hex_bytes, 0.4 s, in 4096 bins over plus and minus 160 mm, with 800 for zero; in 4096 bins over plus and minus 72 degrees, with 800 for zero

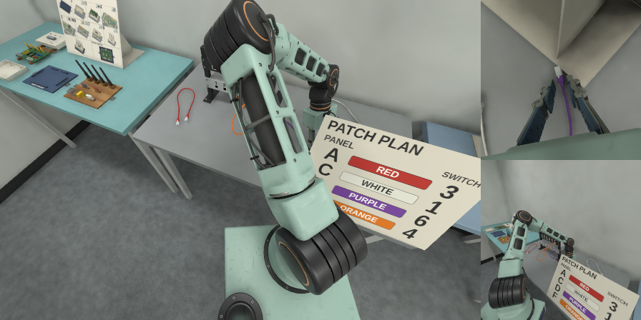R 294 613 427, 18 94 -29, -86 1 -52, 26. Base. Camera 642, 0 85 53, 100 0 0

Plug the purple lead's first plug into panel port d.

847806866800800800CF5800800800
